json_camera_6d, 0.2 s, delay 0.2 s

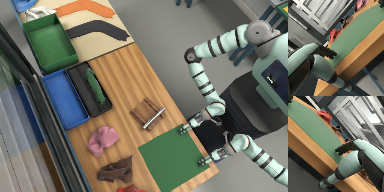R 232 181 1194, -45 54 71, -75 20 -63, 80, tips 13 -7 104, 18 85 106, 3 85 105. L 319 327 1137, -45 54 72, 76 -20 62, 80, tips 12 7 104, 18 -86 105, 3 -86 106. Base. Camera 1938, 8 -40 -91
{"right": {"position": [0.232, 0.181, 1.194], "rotation": [0.484, 0.816, -0.317, -0.753, 0.204, -0.625], "gripper": 0.080, "thumb": [0.013, -0.007, 0.104], "index": [0.018, 0.085, 0.106], "middle": [0.003, 0.085, 0.105]}, "left": {"position": [0.319, 0.327, 1.137], "rotation": [-0.479, -0.819, 0.317, 0.756, -0.201, 0.622], "gripper": 0.080, "thumb": [0.012, 0.007, 0.104], "index": [0.018, -0.086, 0.105], "middle": [0.003, -0.086, 0.106]}, "base": [0.000, 0.000, 0.000]}

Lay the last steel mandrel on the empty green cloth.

{"right": {"position": [0.232, 0.182, 1.197], "rotation": [0.484, 0.816, -0.317, -0.753, 0.204, -0.625], "gripper": 0.079, "thumb": [0.013, -0.006, 0.105], "index": [0.018, 0.085, 0.106], "middle": [0.003, 0.085, 0.105]}, "left": {"position": [0.318, 0.330, 1.141], "rotation": [-0.479, -0.819, 0.317, 0.756, -0.201, 0.622], "gripper": 0.079, "thumb": [0.013, 0.006, 0.105], "index": [0.018, -0.086, 0.105], "middle": [0.004, -0.086, 0.106]}, "base": [0.000, 0.000, 0.000]}
